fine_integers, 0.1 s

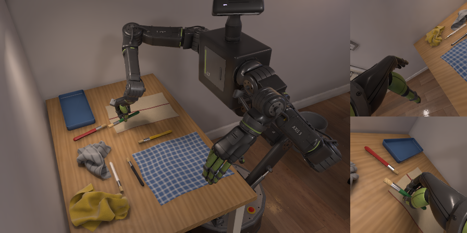R 471 -184 850, 0 1 -100, 34 -94 -1, 10, tips 15 33 124, 21 58 126, 4 57 125, -13 55 121, -27 53 110. L 337 457 1065, 0 0 -100, -100 0 0, 96, tips 15 12 123, 21 -106 124, 4 -106 125, -13 -107 122, -28 -104 102. Base. Camera 677 915 1672, -31 -73 -60, -91 42 -4
47094,-18412,84974,-30876,-5353,-90,955,1540,3313,12445,2082,5809,12613,379,5728,12513,-1274,5533,12082,-2716,5335,10962,33746,45677,106472,22184,-22198,17,9600,1505,1197,12309,2111,-10565,12424,396,-10618,12530,-1255,-10691,12154,-2814,-10437,10222,0,0,0

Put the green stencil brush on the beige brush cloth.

46580,-19743,85186,-30396,-7626,-63,0,1717,5074,11870,2017,4636,12207,408,5276,12323,-1259,5414,12032,-2705,5333,10963,33770,45664,106454,22192,-22209,-2,9600,1503,1197,12309,2112,-10565,12424,396,-10618,12530,-1257,-10691,12154,-2815,-10437,10222,1,0,-1
